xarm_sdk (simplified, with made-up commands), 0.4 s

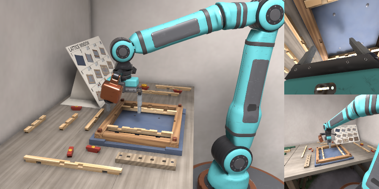R 522 116 871, -5 1 -100, -99 11 5, 110. Camera 398 1089 1264, 5 -95 -32, -100 -7 4
arm.set_servo_cartesian([521.9, 116.2, 871.3, 177.2, 0.6, -96.3])
arm.set_gripper_position(850)

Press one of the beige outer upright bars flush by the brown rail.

arm.set_servo_cartesian([510.3, 14.7, 864.3, 177.2, 0.1, -96.3])
